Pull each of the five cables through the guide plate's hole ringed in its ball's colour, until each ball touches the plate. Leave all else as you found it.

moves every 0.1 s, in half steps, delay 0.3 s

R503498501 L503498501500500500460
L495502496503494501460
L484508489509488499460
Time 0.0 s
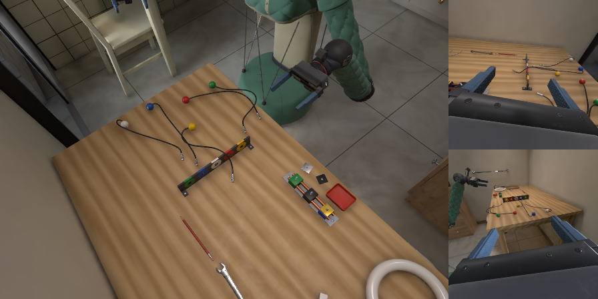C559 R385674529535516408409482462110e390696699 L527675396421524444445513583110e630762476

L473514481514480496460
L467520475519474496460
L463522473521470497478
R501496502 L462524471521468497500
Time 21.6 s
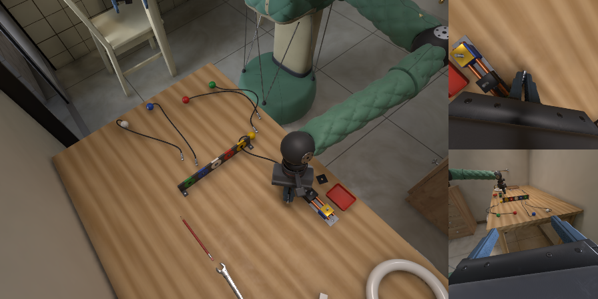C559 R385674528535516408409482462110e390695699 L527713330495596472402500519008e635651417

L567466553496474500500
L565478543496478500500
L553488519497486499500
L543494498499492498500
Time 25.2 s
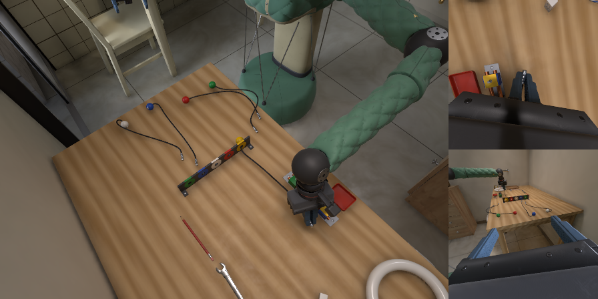C559 R385674528535516408409482462110e390695699 L539708309509593465403500476008e628651414

L491534508503508501500
L494520506
L498504504500502500500
hold
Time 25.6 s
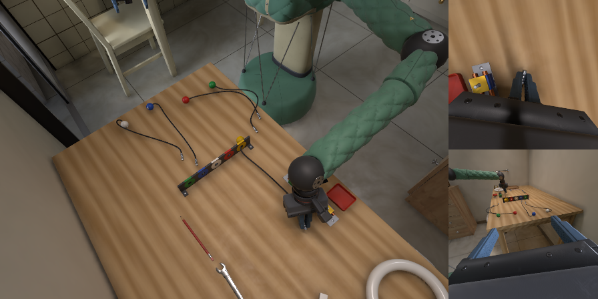C559 R385674528535516408409482462110e390695700 L536718309506594466401500483008e626652413

hold
L501496502
L501498502500500500533
hold
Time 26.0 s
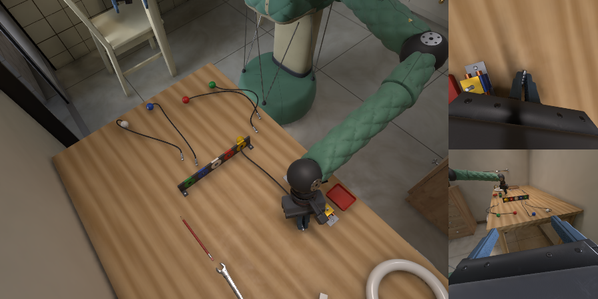C559 R385674528535516408409482462110e390695699 L535721310505594466401500485008e626653413

hold
hold
L499494503
hold
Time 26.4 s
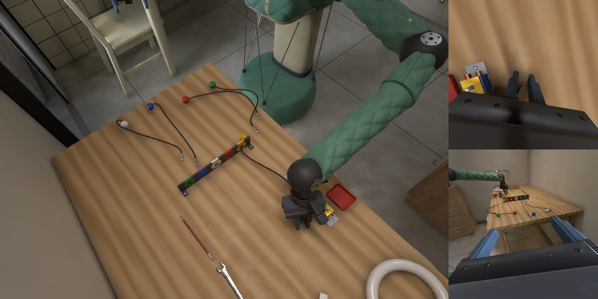C559 R385674528535516408409482462110e390695699 L535721310505594466401500485031e626653413

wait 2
L499492503
L499468503
L499438505497500499485
L497410518489498497500
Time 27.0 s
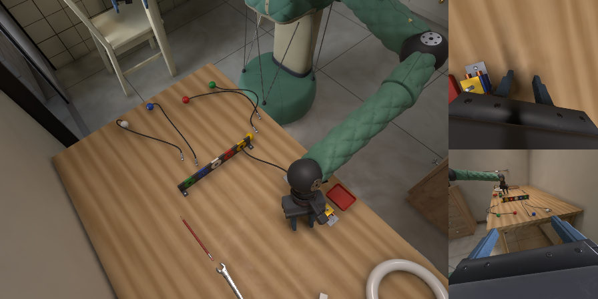C559 R385674528535516408409482462110e390695699 L535721310505594466401500485041e626653413

L493400535482496497500
L481424562482496497500
L470460587485496498500e516490507
L466486604489498497500e516492507
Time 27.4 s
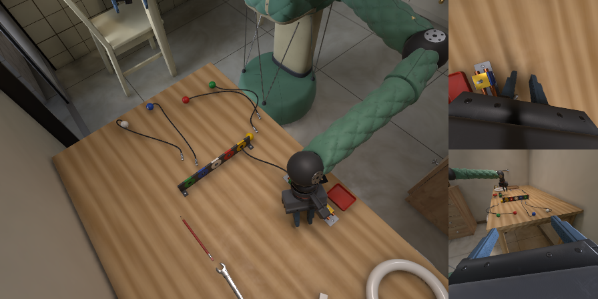C559 R385674528535516408409482462110e390695700 L535710311506593463401500484026e628651414

L465494609492498498500
L463498610492498498500
L462498613493498497500
L465498609495498499500
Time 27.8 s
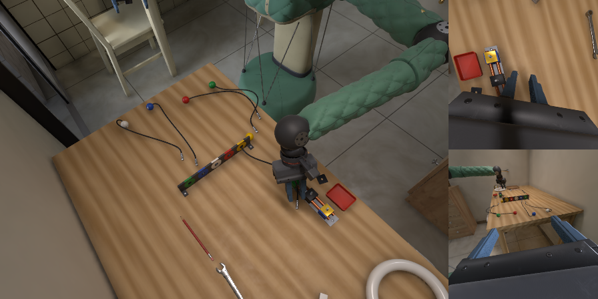C559 R385674528535516408409482462110e390696699 L530700327509588453402500482026e635649417

L464498612495498499500
L465498609493498497500e478496490
L463498610492498498500e471494487
L463498610493498500500e469494486
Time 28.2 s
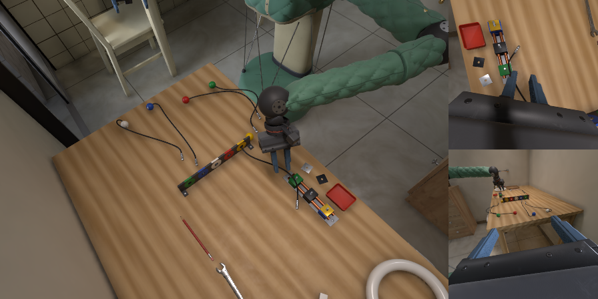C559 R385674528535516408409482462110e390696699 L522700350511585448402500481026e637649418

L463500610495498499500e459498482
L464500608493498497500e448498480
L463498610493498497500e440494477
L463498610493498497500e435494476
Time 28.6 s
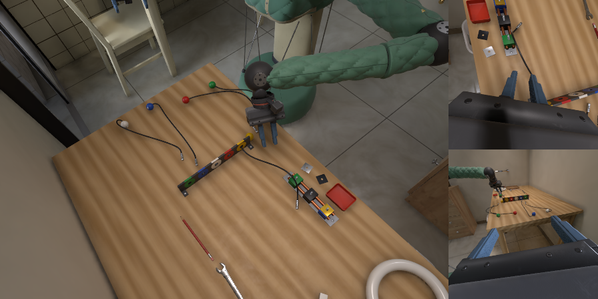C559 R385673528535516408409482462110e390695699 L515699370512582443402500479026e634648416

L466500607492498498500e426492477
L470518595490498499500e424502478
L476538577489496497500
L485550546489496497500
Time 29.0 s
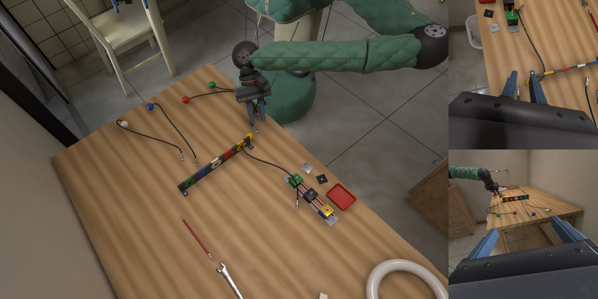C559 R385674528535516408409482462110e390695699 L506699396514578439402500478026e624648412

L497554518492498498500
L502534503495498499500
L503512501
hold
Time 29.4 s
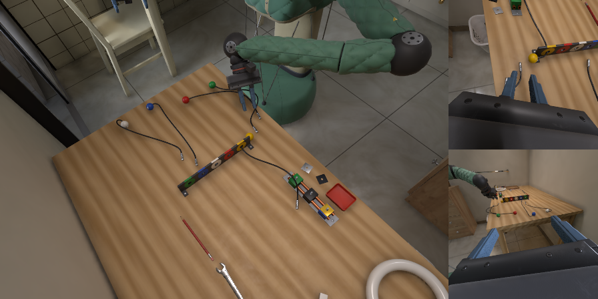C559 R385674529535515408409482462110e390695699 L501706412517572433403500476026e610649408

hold
hold
hold
hold
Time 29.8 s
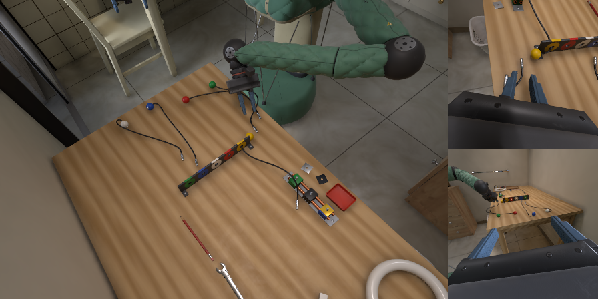C559 R385674529535515408409482462110e390695700 L501711412518570431403500475026e608651408

L505498497
hold
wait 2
L505514488
L507530477
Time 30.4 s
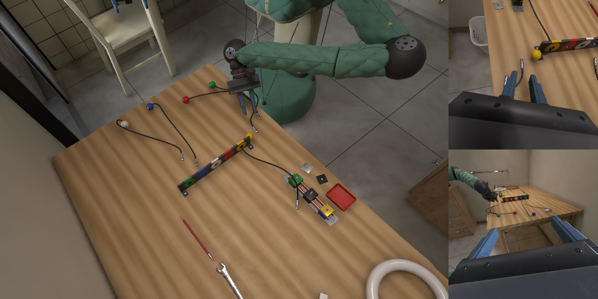C559 R385674529535515408409482462110e390695699 L501711412518570431403500475026e609651408

L507532477
L506526487
L505522492e496504498
L502520496e493500497
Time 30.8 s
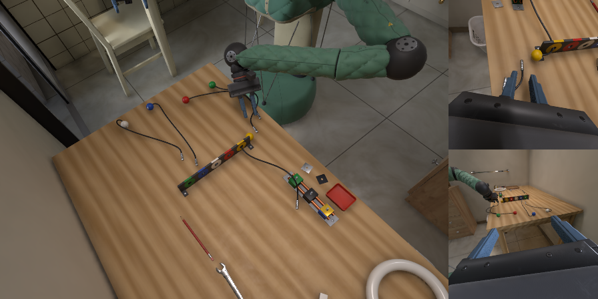C559 R385674529535515408409482462110e390695699 L502714409518570431403500475026e610653408

L502512499
hold
hold
L503498501501500502474
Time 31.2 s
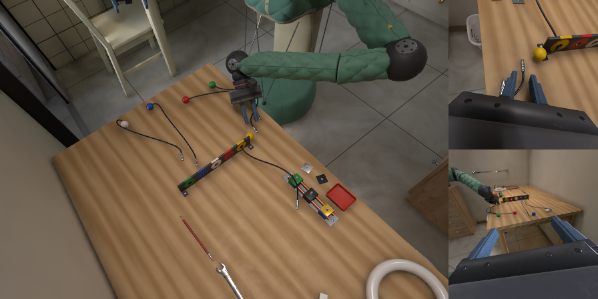C559 R385674529535516408409482462110e390695699 L502720407518570431403500475026e610654408

hold
hold
hold
hold
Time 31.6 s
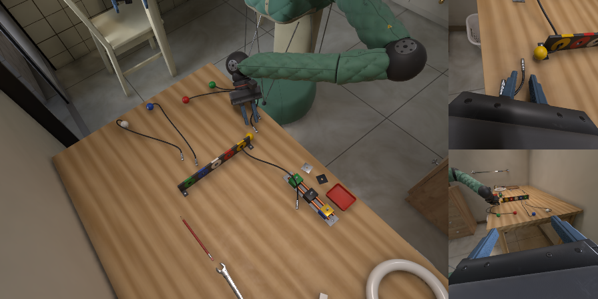C559 R385674529535515408409482462110e390695699 L502720407518570431403500475026e611654409

hold
hold
hold
L499498503
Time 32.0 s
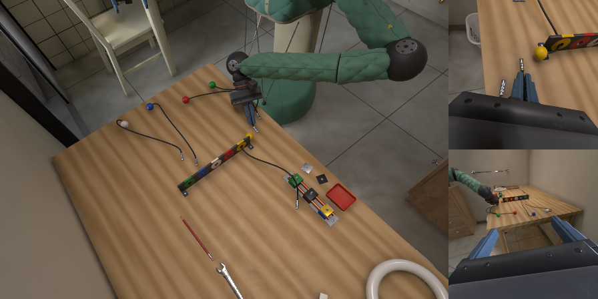C559 R385674529535515408409482462110e390695699 L503721407517571432403500475004e611654409

hold
hold
hold
L495468508
L490438515
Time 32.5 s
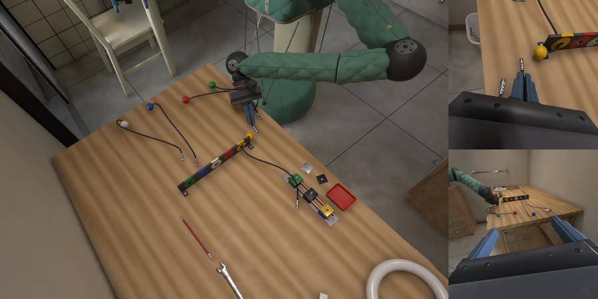C559 R385674529535515408409482462110e390695699 L502721407517571432403500475004e610654408

L484412521
L480398526e469462495
L478390529
L476390530
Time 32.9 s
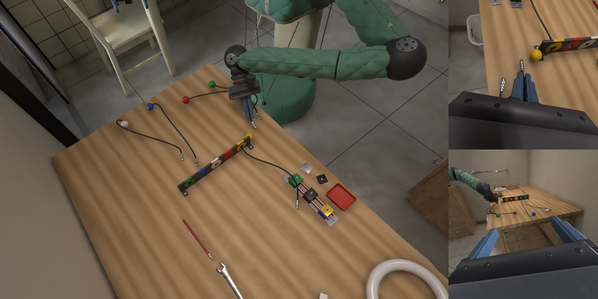C559 R385674529535516408409482462110e390695699 L501713409517571432403500475004e610652408

L478396529499502498500e459460497
L478398529e458438499
L476398530e456412505
L475394533e459396510
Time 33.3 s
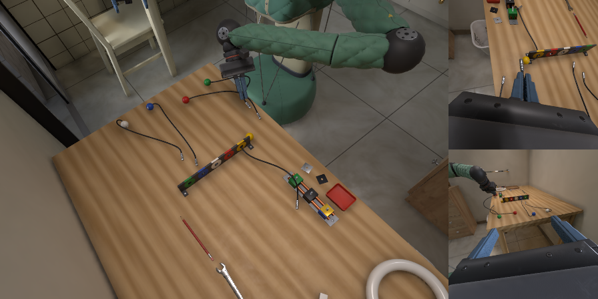C559 R385674529535515408409482462110e390695699 L496693414517571432403500475004e605644408

L474392534e458396516
L474392534501502502500e464398521
L474392534e463406524
L475394533e465408528
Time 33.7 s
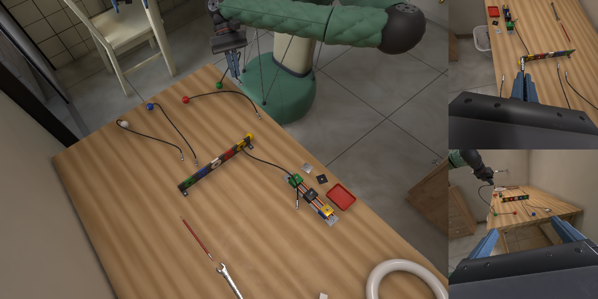C559 R385674529535515408409482462110e390695699 L490669422517570431403500476004e597627409

L470394527502502499500e469394537
L466396520e470380551
L453406500e466376560
L440422473e461386563
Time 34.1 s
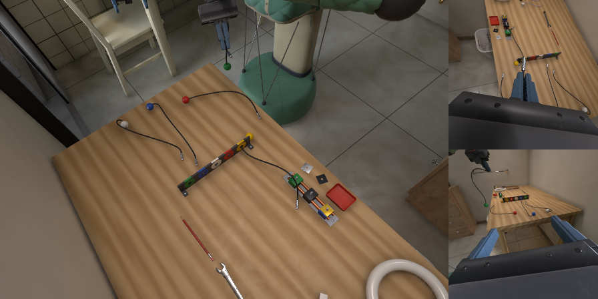C559 R385674529535515408409482462110e390695699 L485650428516571431403500477004e591606414

L431448443498498501500e451428543
L432474424e442476516
L431494411500498500500e435504497
L431502408501498502500e432514491
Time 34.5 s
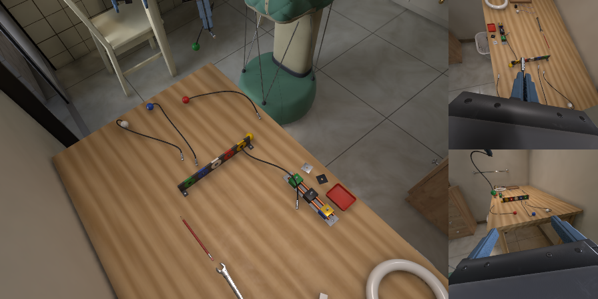C559 R385674529535515408409482462110e390695699 L473629427516571431403501478004e586581426

L432504413499498503500e430518492
L432502413e427520495
L433502414498500501500e424520497
L431502411498498501500
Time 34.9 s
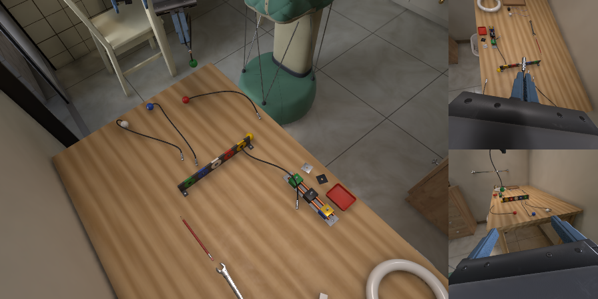C559 R385674528535516408409482462110e390695699 L459627411518571432403501475004e575578428

L434504412
L433506410498498501500e412542492
L434506412498498501500
L435506413
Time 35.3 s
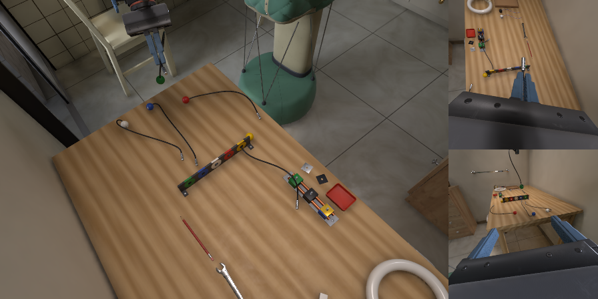C559 R385674529535515408409482462110e390695700 L444628393519571432404500474004e561580428

L433504414498498501500
L436504415
L445504428
L463506445500500500500
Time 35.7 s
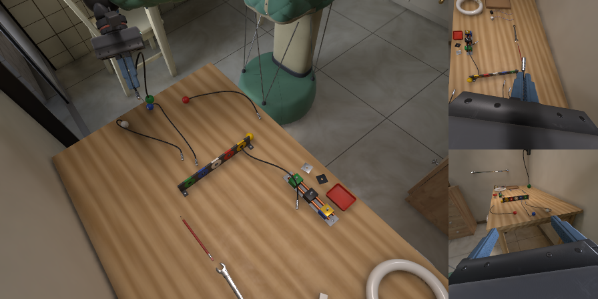C559 R385674529535515408409482462110e390695700 L430628374520571433404500472004e545586428

L482504469
hold
L503500498498500501500
hold
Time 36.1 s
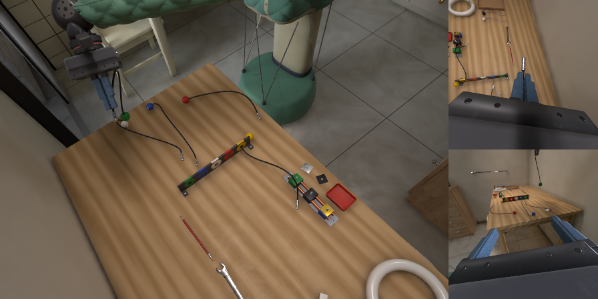C559 R385674529535515408409482462110e390695700 L417629359521571433404500470004e530592430

hold
hold
hold
hold
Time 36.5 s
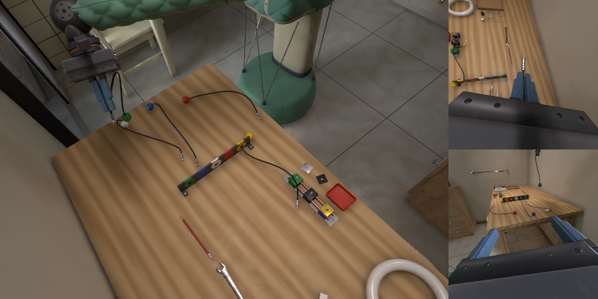C559 R385674529535515408409482462110e390695700 L416629358521571432404500471004e528593431

hold
hold
hold
hold
